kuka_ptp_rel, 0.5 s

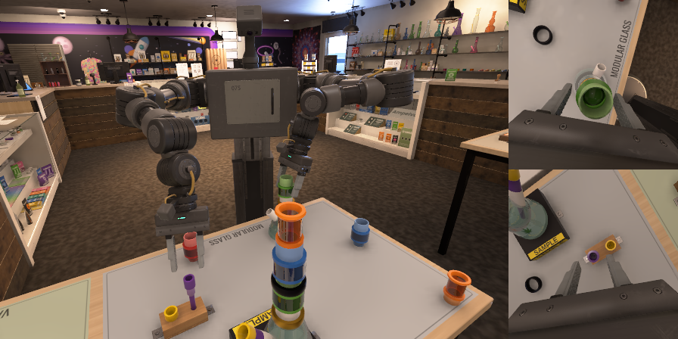R joints 92 16 -104 61 -64 -5 -51, 726 -187 150, 35 4 -93, 11 -99 0, 48. L joints 95 26 -98 129 -68 -12 -52, 426 87 171, 14 -28 -95, -90 -44 0, 76. Torso joints 762. Base. Camera 1200 -55 561, -92 4 -38, 6 100 -3

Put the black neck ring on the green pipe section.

R: PTP_REL {A1 -0.21, A2 -0.06, A3 -0.11, A4 -0.52, A5 0.28, A6 0.21, A7 -0.38}
L: PTP_REL {A1 10.58, A2 7.33, A3 3.18, A4 3.25, A5 -1.67, A6 11.18, A7 5.72}
L: GRIP(81.4)
SET_torso({t1 1.1})
